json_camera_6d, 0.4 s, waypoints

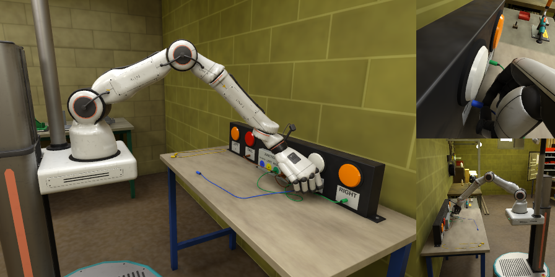R 392 200 1001, 36 82 45, 45 27 -85, 0, tips 24 55 154, 26 76 156, 9 62 96, -14 58 85, -30 57 77. Base. Camera 452, 1 -97 -24
{"arm": {"position": [0.392, 0.200, 1.001], "rotation": [0.816, -0.511, 0.271, 0.452, 0.271, -0.850], "gripper": 0.000, "thumb": [0.024, 0.055, 0.154], "index": [0.026, 0.076, 0.156], "middle": [0.009, 0.062, 0.096], "ring": [-0.014, 0.058, 0.085], "little": [-0.030, 0.057, 0.077]}, "base": [0.000, 0.000, 0.000]}

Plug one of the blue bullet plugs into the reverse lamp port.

{"arm": {"position": [0.397, 0.196, 1.006], "rotation": [0.814, -0.513, 0.274, 0.456, 0.270, -0.848], "gripper": 0.000, "thumb": [0.026, 0.071, 0.146], "index": [0.029, 0.061, 0.148], "middle": [0.009, 0.063, 0.089], "ring": [-0.015, 0.059, 0.080], "little": [-0.030, 0.059, 0.072]}, "base": [0.000, 0.000, 0.000]}
